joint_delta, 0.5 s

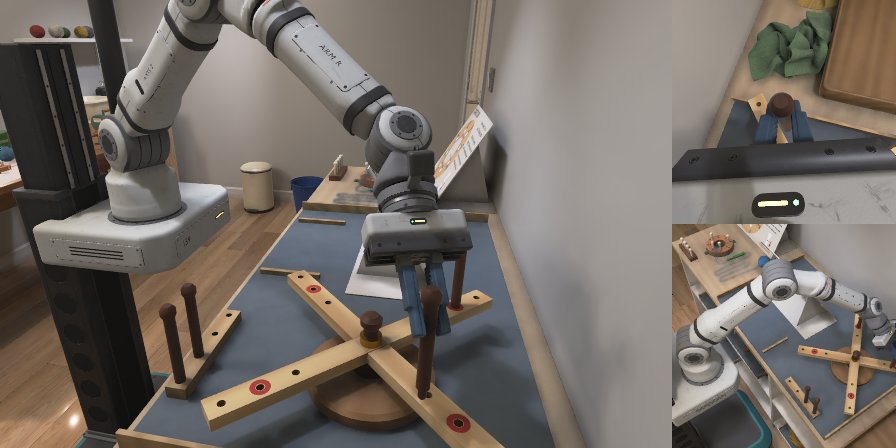R joints 25 44 83 -63 35 -86, 679 -410 209, 24 -68 -70, -94 -33 0, 15. Torso joints 522. Base. Camera 663 -793 480, -20 90 -39, 98 21 -1

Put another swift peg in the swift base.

R503573382547509432492 B500500500
